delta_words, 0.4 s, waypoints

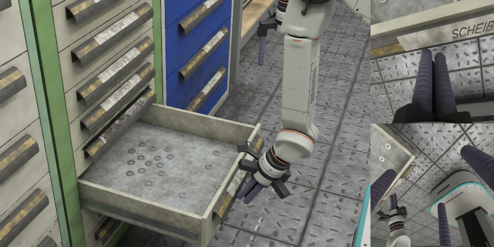R 288 636 1338, 0 100 0, 40 0 92, 116. L 159 873 1011, -42 89 18, 40 0 92, 8. Camera 923, 0 54 84, 100 0 0

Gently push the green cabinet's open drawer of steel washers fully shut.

R right 0 L left 80 down 1 away 36 tipaway 2 tipleft 6 close 8
